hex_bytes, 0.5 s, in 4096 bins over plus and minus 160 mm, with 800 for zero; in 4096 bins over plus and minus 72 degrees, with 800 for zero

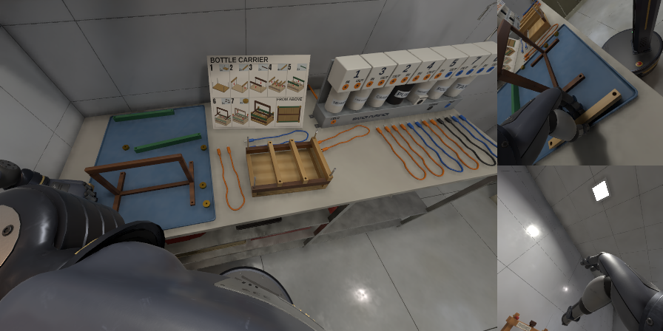R 136 -264 269, 23 2 97, -5 -100 3, 96, tips 15 -12 123, 21 106 124, 4 106 125, -13 107 122, -28 104 102. L -564 620 255, -19 98 -3, -97 -19 -16, 13, tips 15 -31 125, 21 -60 125, 4 -59 126, -13 -56 122, -28 -56 109. Base. Head 25 55. Camera 643, 0 82 57, 100 0 0

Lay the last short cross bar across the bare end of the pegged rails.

8008008008008008000008008008008008008008008008008008008008008008008098655F3800800800FFF800800800800800800800800800800800800800800800800800800800800
